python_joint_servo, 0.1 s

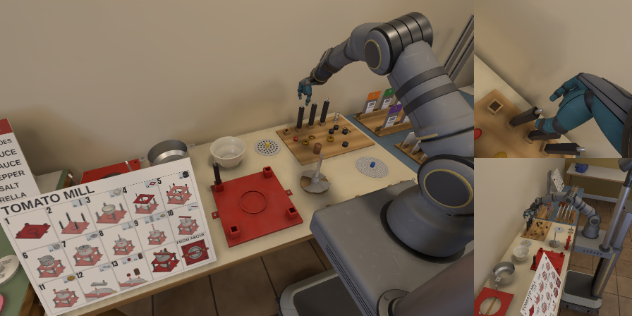R joints -5 49 -23 75 47 27 -41, 654 -67 943, 0 0 -100, 100 -1 0, 25, tips 13 14 105, 13 65 105, 6 37 62. Torso joints 591. Base. Camera -64 422 1409, 71 -18 -68, -31 -95 -6
arm.servo_j([-0.094, 0.853, -0.397, 1.314, 0.821, 0.473, -0.710])
arm.gripper.move(0.025)
arm.move_thumb(0.013, 0.014, 0.105)
arm.move_index(0.013, 0.065, 0.105)
arm.move_middle(0.006, 0.037, 0.062)
torso.move(0.591)
base.move(0.000, 0.000, 0.000)

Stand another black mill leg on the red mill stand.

arm.servo_j([-0.092, 0.859, -0.394, 1.312, 0.823, 0.471, -0.712])
arm.gripper.move(0.024)
arm.move_thumb(0.013, 0.015, 0.105)
arm.move_index(0.013, 0.064, 0.105)
